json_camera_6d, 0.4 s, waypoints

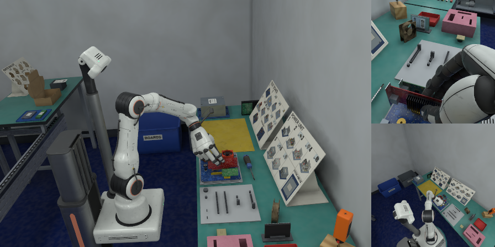R 173 183 1686, 57 74 36, -2 45 -89, 9, tips 22 50 176, 33 80 178, 10 80 178, -14 60 80, -31 60 72. Base. Camera 1048, -9 -88 -46
{"arm": {"position": [0.173, 0.183, 1.686], "rotation": [0.820, -0.505, -0.270, -0.016, 0.452, -0.892], "gripper": 0.009, "thumb": [0.022, 0.050, 0.176], "index": [0.033, 0.080, 0.178], "middle": [0.010, 0.080, 0.178], "ring": [-0.014, 0.060, 0.080], "little": [-0.031, 0.060, 0.072]}, "base": [0.000, 0.000, 0.000]}

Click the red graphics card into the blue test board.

{"arm": {"position": [0.171, 0.191, 1.688], "rotation": [0.811, -0.515, -0.277, -0.027, 0.440, -0.898], "gripper": 0.000, "thumb": [0.025, 0.082, 0.163], "index": [0.030, 0.064, 0.172], "middle": [0.008, 0.065, 0.170], "ring": [-0.014, 0.060, 0.079], "little": [-0.031, 0.060, 0.072]}, "base": [0.000, 0.000, 0.000]}
